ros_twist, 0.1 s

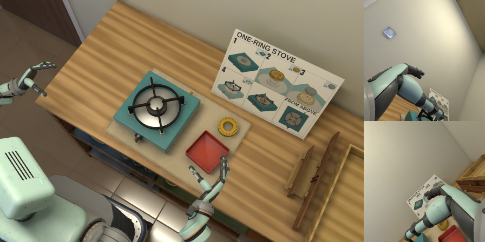R 391 -373 309, 72 69 0, 69 -72 -2, 81, tips 13 -10 103, 18 89 104, 3 90 105. L 427 240 270, 11 -99 12, -91 -15 -39, 81, tips 13 10 103, 18 -89 104, 3 -89 105. Base. Camera 115 -425 1340, 33 16 -93, 44 -90 0

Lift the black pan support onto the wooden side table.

right_twist: {linear: {x: 0.000, y: 0.000, z: 0.000}, angular: {x: 0.00, y: 0.00, z: 0.00}}
right_gripper: {position: 0.081}
right_thumb: {thumb_x: 0.000, thumb_y: 0.000, thumb_z: 0.000}
right_index: {index_x: 0.000, index_y: 0.000, index_z: 0.000}
right_middle: {middle_x: 0.000, middle_y: 0.000, middle_z: 0.000}
left_twist: {linear: {x: 0.000, y: 0.000, z: 0.000}, angular: {x: 0.00, y: 0.00, z: 0.00}}
left_gripper: {position: 0.081}
left_thumb: {thumb_x: 0.000, thumb_y: 0.000, thumb_z: 0.000}
left_index: {index_x: 0.000, index_y: 0.000, index_z: 0.000}
left_middle: {middle_x: 0.000, middle_y: 0.000, middle_z: 0.000}
cmd_vel: {linear: {x: -0.053, y: -0.183}, angular: {z: 0.51}}
